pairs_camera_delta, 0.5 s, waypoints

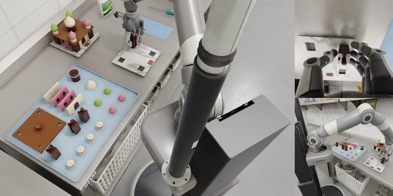R -81 -321 1389, -2 56 83, 48 -72 50, 39, tips 0 -32 176, 30 29 178, 0 30 178, -30 29 178. Base. Camera 1031, 1 -56 -83

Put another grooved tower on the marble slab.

position x=-2 y=-22 z=-44 rotation rx=-0.1 ry=-0.4 rz=-1.0 grip=+6 thumb thumb_x=+0 thumb_y=-4 thumb_z=+0 index index_x=+0 index_y=+5 index_z=+0 middle middle_x=+0 middle_y=+3 middle_z=+0 ring ring_x=+0 ring_y=+5 ring_z=+0 | base forward=+0 left=+0 turn_left=+0.0
